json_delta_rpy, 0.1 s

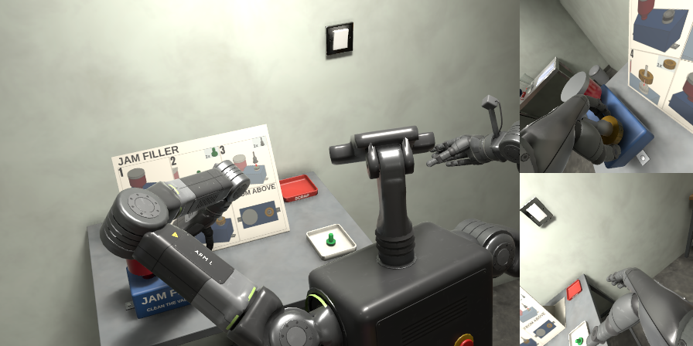R 349 -364 242, 57 67 -47, 63 -73 -27, 96, tips 15 -12 123, 21 106 124, 4 106 125, -13 107 122, -28 104 102. L 495 230 111, 0 0 -100, -35 -94 0, 54, tips 15 -11 125, 24 -81 125, 6 -81 126, -10 -43 56, -22 -42 51. Base. Camera -510 521 955, 77 -37 -53, -47 -88 -7

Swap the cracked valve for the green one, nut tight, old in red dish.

{"left": {"position": {"x": 0.5, "y": 0.3, "z": -0.1}, "rotation": {"roll": -0.1, "pitch": -0.1, "yaw": -12.0}, "grip": 0.60, "ring": {"ring_x": 0.0, "ring_y": 0.2, "ring_z": 1.5}, "little": {"little_x": 0.5, "little_y": 1.5, "little_z": 1.9}}}
